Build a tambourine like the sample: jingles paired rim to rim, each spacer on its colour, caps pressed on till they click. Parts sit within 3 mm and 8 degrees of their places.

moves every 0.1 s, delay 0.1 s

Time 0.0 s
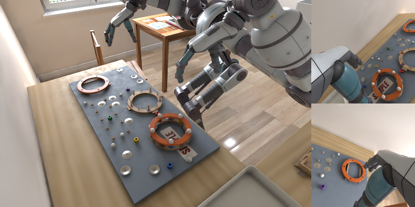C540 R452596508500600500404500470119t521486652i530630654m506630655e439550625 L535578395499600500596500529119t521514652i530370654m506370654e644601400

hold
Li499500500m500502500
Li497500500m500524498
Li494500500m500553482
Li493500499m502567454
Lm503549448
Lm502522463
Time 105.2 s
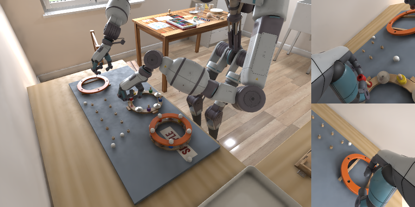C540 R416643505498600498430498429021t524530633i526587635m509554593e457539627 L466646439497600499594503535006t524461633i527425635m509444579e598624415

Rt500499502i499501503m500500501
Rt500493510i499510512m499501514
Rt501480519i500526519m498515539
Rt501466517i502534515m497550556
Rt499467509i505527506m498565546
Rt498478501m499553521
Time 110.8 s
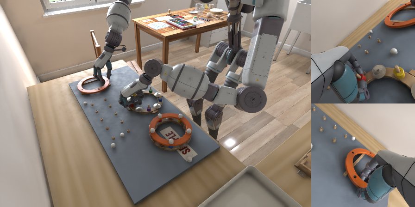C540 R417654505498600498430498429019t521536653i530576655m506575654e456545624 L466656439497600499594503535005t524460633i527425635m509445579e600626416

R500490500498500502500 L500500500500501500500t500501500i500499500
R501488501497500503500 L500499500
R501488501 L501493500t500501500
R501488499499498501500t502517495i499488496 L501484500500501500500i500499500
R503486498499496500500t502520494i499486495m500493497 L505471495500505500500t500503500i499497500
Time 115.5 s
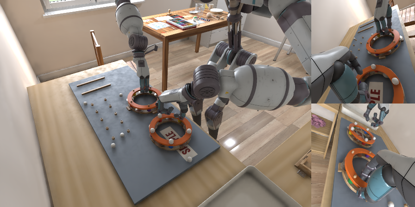C540 R482649471499600497511497401018t522537653i530575655m506576654e445541594 L513633397497600501590503457014t524466633i526418635m509446592e649586381

Rt503517495i499488496m500494497 L503500494t500499500i500501500
R500500500501499500500t501506499i500496499m500498499 L506500486500499500500i500502500
Rt500499500i500501500m500501500 L512500474500498500500i500501500
R500498499500499500500e499493496 L517502465500498500500
R500493500i500501500m500501500 L521503456500497500500
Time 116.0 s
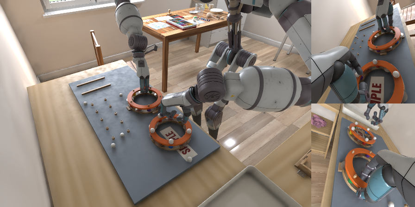C540 R482649471499600498512498401022t522535654i530577655m506577655e445540593 L516633389498600501591503459012t524465633i526419635m509446592e651584381

R499485501t500500499i500501500m500501500 L522505452500497500500
R496476504t500498500i500503500m500503500 L523509451500496500500
R489468509t500499500i500502500m500502500 L522513453500496500500
R477470519500501499500t500496500i500505499m500506499e507477530 L520519458500497500500
R467477528t500495500i500507500m500507500e512490544 L515525467499497500500
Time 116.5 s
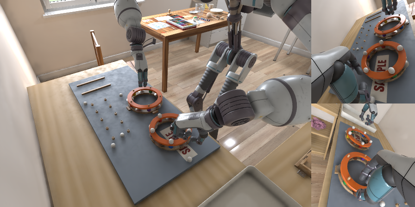C540 R479638474499600497512497401026t522533653i530580655m506580655e445532596 L528637365497600501593503464012t524465633i526419635m509446592e660578381

R462487533t500496500e514500546 L509524481
R464493531t500499500e514504542 L503517492
R473498523i499501500e510502528 L500509498
R482498514 L499502499500499500500
R492500506501501500500
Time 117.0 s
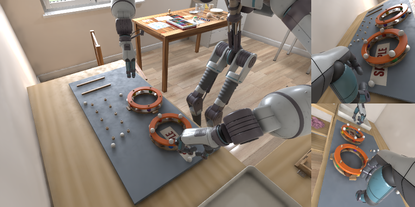C540 R463632488500600497512497401036t522530653i530586655m506586655e452530617 L531646358497600501594503466012t524465633i526419635m509446592e661580382

R497501502 L501501500
hold
hold
hold
hold
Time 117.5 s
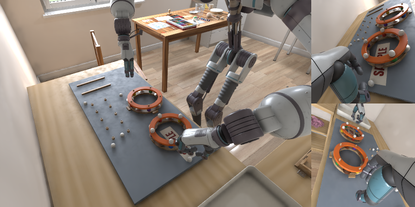C540 R461633489500600497511497401036t522530653i530586655m506586655e452530618 L531646358497600501594503467012t524465633i526419635m509446592e662580382

Rt500499500i500502500m499499499
Rt500490502i499513502m500489493
Rt500474502i496524502m501474473
Rt500467501i493535499m502472454
Rt500468497i493530496m501483454
Rt500479496i497518496m501494472
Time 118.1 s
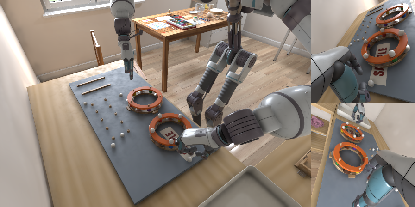C540 R462633489500600497511497401066t521501655i524618656m507557617e452530618 L531646358497600501594503467012t524465633i526419635m509446592e662580382

Ri498507498m501498489
Rt500496499m501498492
Rm500500494
Rt500507501i500497501 L499504501
Rt500511501i500494501 L498510502
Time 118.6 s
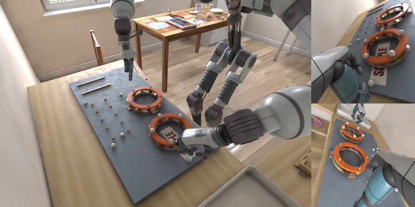C540 R462633489500600497511497401084t521486652i521628653m508554594e452530618 L531646358497600501594503467012t524465633i526419635m509446592e662580382

Rt500511501i500491501 L498519504
R500500500t500509500i500490500 L499527503
Ri500494499 L500528502
Rt500501500i500500499 L500522501
Rt500509500i500499500m500500498 L500513500
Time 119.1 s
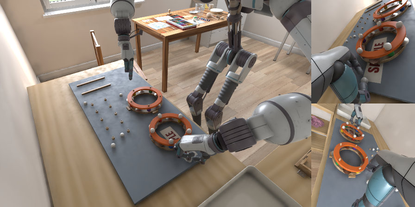C540 R462633489500600497511497401062t522501653i522613655m508555593e452530618 L530657360497600501594503467012t524465633i526419635m509446592e660585384

Rt500502500i500501499m501500500 L500509500
Ri500499499 L500505500
Ri500499499m500500501
Lt500500501i500499501
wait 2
Rt500504500i500496500 L500499500t499500501
Rt500507500i500493500 L500496500t500499501i500501501
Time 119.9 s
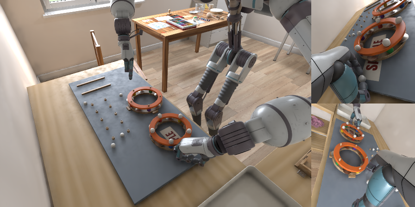C540 R462633489500600497511497401060t522503653i522612654m508555593e452530618 L530660359497600501594503467012t525465633i526419635m509446592e659586384

Rt500509498i500490495 L499496500t500496500i501505500
Rt500507497i499494498
Ri500496494 Lt500496500i501505500
Rt500503496i500499499 Lt500498500i500505500
Rt500505502i501495500m500500499 Lt500498500i500505500
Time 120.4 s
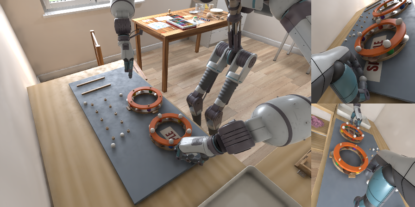C540 R462633489500600497511497401044t522514651i521602651m508555593e452530618 L530659359497600501594503467006t524461633i527424635m509446592e659586384

Rt500498502i500500498m500499500 Lt500502499i500500499
Rt500500498i500500498 Lt501497497i501504497m500500499
Rt500505495i500498500m500500499 Lt501491495i502508495m500500496
R500500499t499500498i500500498m500501500 Lt501487494i502512494
R497500495500501500500t500501496i501496492 Lt501488495i502511495m500500496
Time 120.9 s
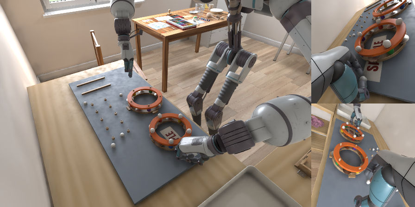C540 R462633489500600497511497401040t522516649i522599649m508554593e452530618 L530659359497600501594503467003t525460632i527427634m509446591e659586384

R492500489500503500500t502503490i503495486m500500501 L500499500t501487495i502512495m500500496
R485502479500506500500t502508485i502492489 L500498500t500491496i501509496m500500496
R480504470500508500500t502509489i502491495 L500495500t500495498i501505498m500500496
R475508463500511500500t501510494i501490499e488506465 L500490500m500500496
R473513461500512501500t501509499i501495500e489511463 L499484501m500500496
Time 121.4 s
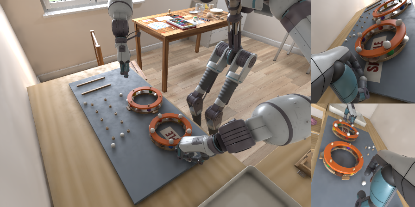C540 R456633481500600498503498400027t524524635i525589635m508555593e449531611 L530658360497600501594503467003t525460633i527427635m509446584e660586384

R476520466499511501500t500507500i501495500e491516466 L495473508500499500500i501506497m500500496
R482526475499510501500t500504500 L490465516500498500500
R490524486499508501500t500500499i500498500 L483467529500497500500m500499498
R496517494499505501500t500501500 L477473540500497500500t500493498i501507497
R498509499t500498499i500498499m500500499 L473484547500497500500t500492497i501508496e486506499
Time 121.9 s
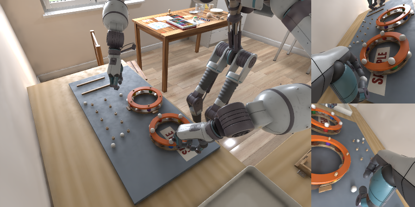C540 R446644466501600498485498401013t524534633i526581635m508554593e445539595 L527644366497600500595503469003t525460633i527427635m509445579e660581382

Rt500503499i500495498m500500497 L471492549500497500500t500490496i501509495e482512501
R500500500t500501500i500501500m500500499 L471498549501497500500t501489495i502511494
Rt500502500i500499500 L471500549501497500500t501488494i502512493
Rt500500501i500503501m500500502 L471500549500497501500t502487494
L471499549500497501500t502486494i503514493
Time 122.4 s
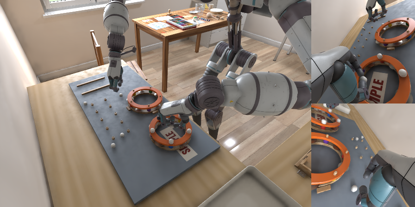C540 R446646465500600498483498401012t524535633i526580635m508554592e446541595 L512640390498600501597502475003t524460633i527427635m509445579e651588383

L471500550500497500500
L471500550500497500500
L471500549
L471500547500498501500
L474503543500497500500
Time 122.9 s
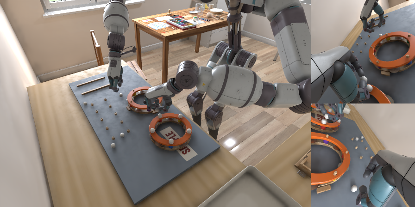C540 R446646465500600497484497401012t524535634i526581635m508554593e446541595 L497640415497600501598503480003t525459634i528427636m509445579e634602388

L479507536
L488511522
L495513509500499501500
L499509502500499501500
hold
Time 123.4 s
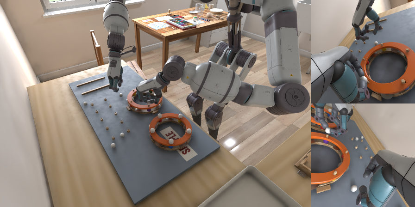C540 R446646466500600497484497401012t524535634i526581635m508554593e446541595 L488644430498600501599503483003t525459634i528427636m509445579e623610395

hold
hold
R502508500 L500502500
R503515500 L500503500
R504525500 L500504501
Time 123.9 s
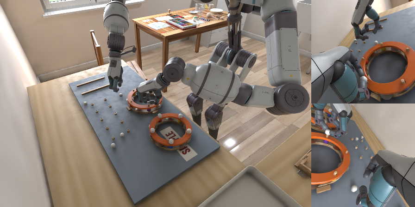C540 R446646465499600497484497401012t524535633i526581635m508554593e446542595 L488645431497600501599503483003t525459634i528427636m509445579e623611396

R502528500 L499503500
R501525500 L499504500
R500517500 L500505500
R500511500e500505497 L500506500
R500508500 L500507500
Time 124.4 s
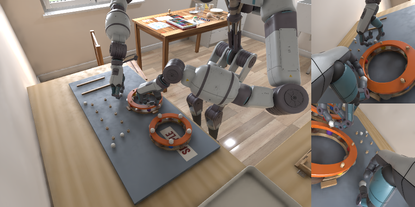C540 R447658465500600498483498401012t524535634i526581635m508554593e446549593 L487647431497600501599503483003t525459634i528428636m509445579e623612396

L500507500
R500503500 L500510500
Ri499500501 L500510500
hold
hold
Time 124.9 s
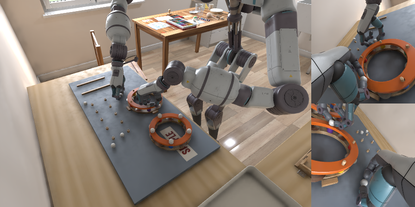C540 R447660465499600497483497401012t524535633i526581635m508554593e446550592 L487648431496600501599504483003t525460633i528428635m509445579e624612397

R500499500 L500506500
R500496500t500502500i500499501 L500503500
R499496500t500505500i501495500 L500499500
R499497499i501494500 L500495500
Ri501494500 L500495500
Ri500495500
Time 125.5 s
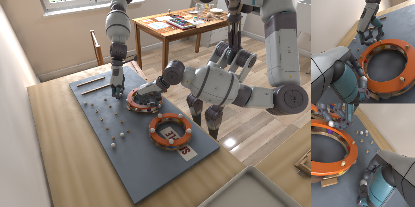C540 R447659465500600497483497401007t524539633i526577636m508554593e446549593 L487648431497600501599503483003t525460634i528428636m509445579e623612396

Rt500501500i500494500
Rt500499500i500499500
R500500500t501503498i501496497m500500498
Rt501509495i502492494m500499496
Rt501513494i502488493
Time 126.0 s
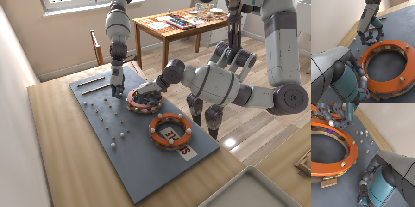C540 R447658465500600497483497401004t524539633i527573636m508554593e446549593 L487647431497600500599503483003t525460634i528428636m509445579e623612396

R500498500m500500496 L501502500
R500495500t501514494i502487494m500500496 L500504500t500489495i501511495
R500491500m500500496 Lt500496498i500504498
R501487500m500500496 L500501501500499500500t500501500i500499500
R505478500m500500496
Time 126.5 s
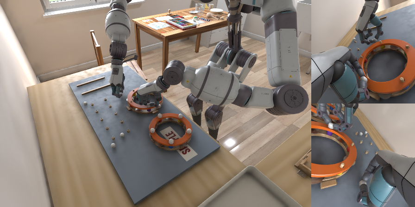C540 R447656465500600497483497401003t524540633i527572635m508554586e446548593 L487648431497600501599503483003t525460634i527428636m509445579e624612396

R512470499e500486506 L500499501i500498500
R524469497m500500496e500488506 L500493500t500501500
R536476496e500496503 L499487498t501503500i500497500
R539487496e500504500 L493487489t500505500i499493500m500501504
R533495496m500502498e500508498 L486489478t500500499i500498500m500502508
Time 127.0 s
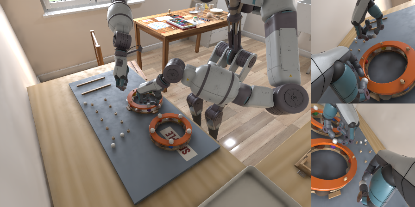C540 R456643465499600497483497401003t524540633i527572636m509554580e446543596 L487646431497600500599503484006t525462634i528426636m509445579e623612396

R521505498e501509497 L477494466t499501499i499497499m500501511
R510511499e501509497 L471498457t499501499i499497499
R502508499e500504498 L468499452m500499506
L469501451i499498500
L469500451
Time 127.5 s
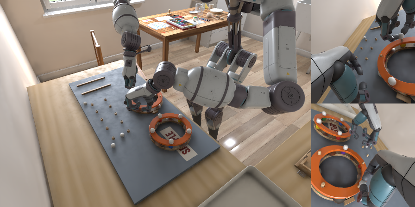C540 R466645464499600498483498401004t524540633i527572636m508556578e446547595 L476642413497600501599503484012t524465633i526419635m509446590e614607393

L468499452
L468500452499500500500m499500501
L468500452
L470502454m500500501
L473505459499500501500
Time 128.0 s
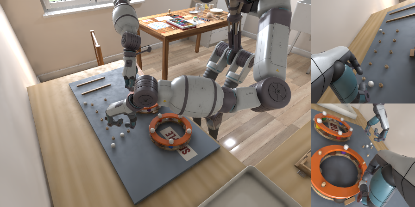C540 R466645464499600498484497401004t524540633i527572636m508556578e446547595 L460642388498600501599502484013t524465633i526419635m508446593e598601391

L482508471
L490509485e489495501
L497507495
hold
hold
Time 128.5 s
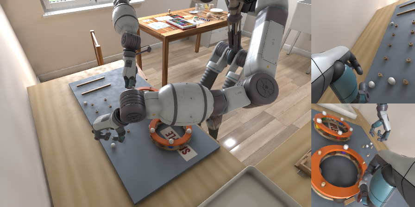C540 R466645464500600497484497401004t524540633i527572636m508556578e446547595 L451646375497600501599503483013t524465633i526419635m509446593e588597392

L500501500
L499502500
R500501500 L500508502
R500502500 L500514504
R500504500 L500524504
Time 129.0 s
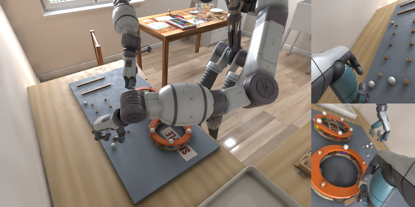C540 R466645464500600497484497401004t524540633i527572636m508556578e446547595 L451647375497600500599503483013t524465633i526419635m509446593e588598392

R500504500 L500528502
R500504500 L501526501
R499504500 L500517500
R500505500 L500510500
R500507500 L500507501
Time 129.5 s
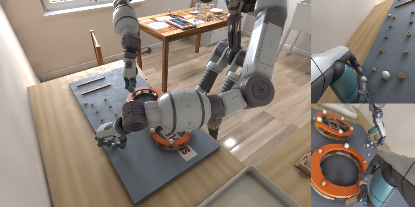C540 R466647464500600497484497401004t524540633i527572636m508556578e446548594 L451658376497600500599503484013t524465633i526419635m509446593e588602395

R500508500 L499504501
R500510501 L500503500
R500510501
Lt500500501
hold
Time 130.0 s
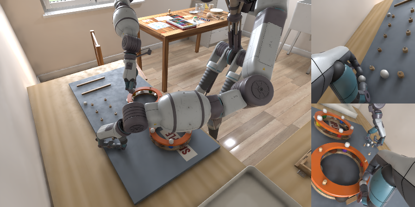C540 R466648463499600497484497401004t524539633i527572635m508556578e447550594 L451660377497600500599503484012t524465633i526419635m509446593e587603396

Li500499501
L499502499t500500501
R500506500 L499499499
R500503500 L499496499t500499501i500501501
R500499500 L499496499t500496500i500505500
R500496500
R500495500 Li501505500
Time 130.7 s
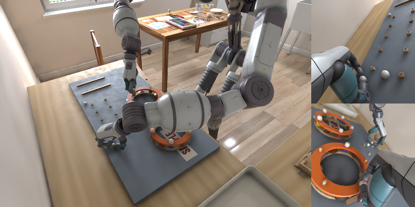C540 R466648463500600498484498401004t524540633i527572636m508556578e447550594 L451659376497600500599503484009t524463634i526421635m509446593e587602395

Lt500498500i501505500
Li501505500
Lt500497500i500505500
Lt500499499i500502499
Lt500498498i500502498m500500498
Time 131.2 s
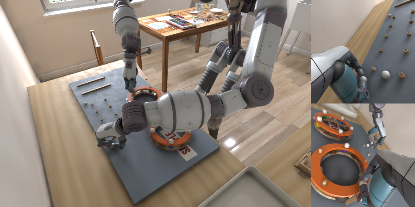C540 R466647464499600497484497401004t524540633i527572636m508556578e447549595 L451658376497600500599503484004t524460634i527427636m509446593e587602395

L501501500t501496498i501504498m500500496
R500502500
R500504500t501510495i502490494 Lm500500497
R500504500t501504498i501496498
Rt500499500i500501500
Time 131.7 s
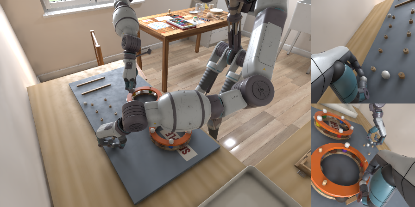C540 R466648464500600497484497401004t524540633i527572636m508556578e447550594 L451658376497600500599503484003t524460633i527428635m509445589e588602395

L500499501m500500499
R500499500500499500500t500499500i500502500 L500496501
R500493500t500498500 L500490501
R498487500t500496500i499503500e498488500 L501484503t501494498i501505498m500500499
R487486497t500495500i499507500m500499504 L503477513
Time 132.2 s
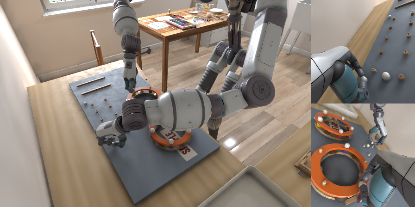C540 R466646463500600497484497401006t524538633i527574636m508556578e447549595 L451656377497600500599503484003t524460633i527428635m509445588e588602395

R474489493t500501500i499503500m500498509 L506472526
R458493489t500499500i499504500m500498509 L508474539t501493497i501507497m500500498
R448498487i500503500m500499509e495481483 L510481548
R443500486500501500500m500500506 L512489554t501491496i501508496m500500498
R442499485 L512492554e511507503
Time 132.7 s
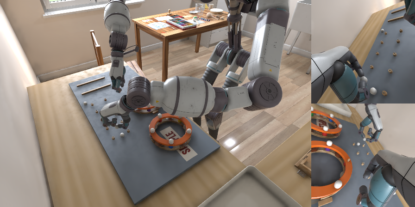C540 R448642459500600497485497401011t524535633i526580636m508554590e445541591 L455644394497600500599503484003t524460634i527428636m509445585e594603393

R442500486m500501502 L512496555
R442499485 L512496555t501490495i502509495m500500498
R443501486 L512500556
R443501486 L512500555t501489495i502511495m500500498
R446502487 L511501552
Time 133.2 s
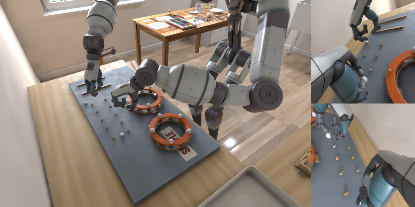C540 R418642451500600497484497401013t524535633i526581636m508554593e443538579 L461642422497600500599503484003t524460634i527428636m509445583e598608397

R451505488500501501500e501520478 L510502545t502487494i502512494m500499498
R466508492e501515481 L507506531
R481510495 L504510516
R492507498 L501507504t502486493i502513492m500500499
hold
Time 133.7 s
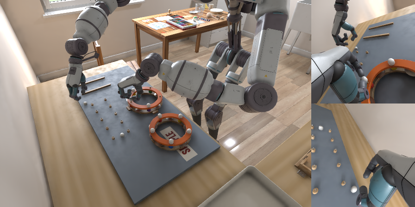C540 R399645446500600497483497401013t524535633i526581636m508555593e444547569 L465644439497600500599503484003t524460634i528428636m509444581e599614402

hold
Lt502485493i503514492m500500498
R501501500 Lt501487494i502512493
R502507500 L499502498t501491496i501508495m500499497
R504515501 L497503497t501493497i500507496
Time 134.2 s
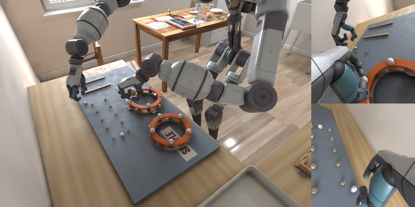C540 R400646446499600497483497401013t524535633i526581636m508555593e444548569 L465645439497600500599503484003t524459634i528428636m509444579e599614402

R504525501 L497504498i501507496
R503529501e503515494 L498503500m500500501
R502525500 L500504501
R500517500 L500505500t501492497i501508496
R500511500 L500507500t501490496i501509495
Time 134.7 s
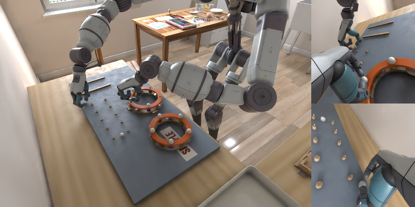C540 R401657446500600497483497401013t524535633i526581636m508555593e445554567 L464646438497600500599503484004t524460634i527428636m509444578e599614402

R499508500 L500508500t501489495i502510494
R500504500 L500508500t501493497i502507496
L500511500t501491496i502508496
Lt501489496i502509496
Lt501488496i501510495
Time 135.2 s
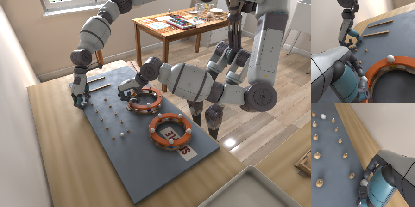C540 R401659446499600497483497402013t524535633i526581635m508555593e446556566 L464648438497600500599503484004t524460633i528428635m509444578e599615403

Lt501487495i501512494
Ri499500500 Lt502485494i502513493
R500502500 Li503514493
R499499500t501501500 L499506499
R499496500t501502500i500499500 L499503499
Rt500505500i500495500 L500499500
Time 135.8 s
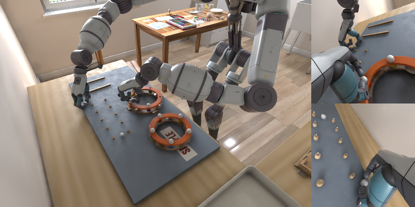C540 R401659447499600497483497402013t524535633i526581635m508555593e446556566 L464648438497600500599503484004t524460633i528428635m509444578e599615403

R499497500t500504500 L500496500
R500499500i501495500 L499496500
Ri501495500 L499496500
Rt500501500i501495500
Rt500502500i500495500
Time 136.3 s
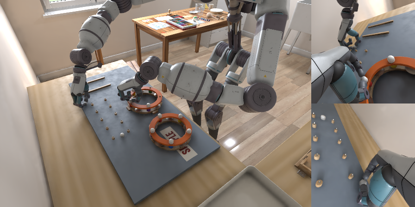C540 R401658447499600497483497402005t524540633i527575635m508555593e445555567 L464647438497600500599503484004t524460634i528429636m509444578e599615403

Rt500504500i499500500
Rt500503498i500497498m500500499
Rm500500497
Rt501503498i501495498 L500501500
Rm500500497 L500503500t501488495i501510495
